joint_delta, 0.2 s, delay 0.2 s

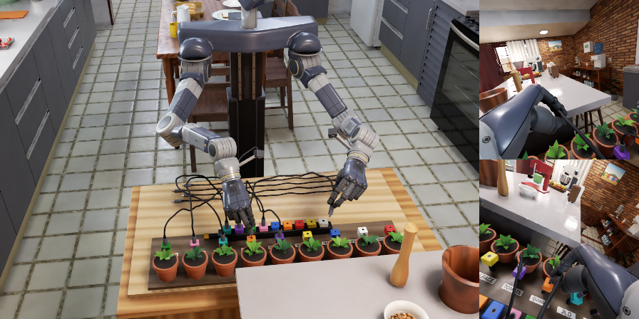R joints 15 72 -60 53 45 -56 38, 740 -76 156, 14 27 -95, 99 -3 13, 0, tips 14 36 125, 23 45 124, 7 54 127, -10 42 57, -22 41 52. L joints 23 66 -36 51 69 -44 -3, 774 156 246, 37 -57 -74, -89 3 -46, 0, tips 15 -39 124, 23 -48 125, 6 -56 126, -10 -43 58, -22 -41 52. Torso joints 625. Base. Camera 1816 -194 1125, -82 7 -56, 9 100 -2

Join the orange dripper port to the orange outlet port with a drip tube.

R493501500487503496495500t501511497i500499500m499493497r500500501l500500500 Lt500492497i499502499m500504498r500500500l500500500
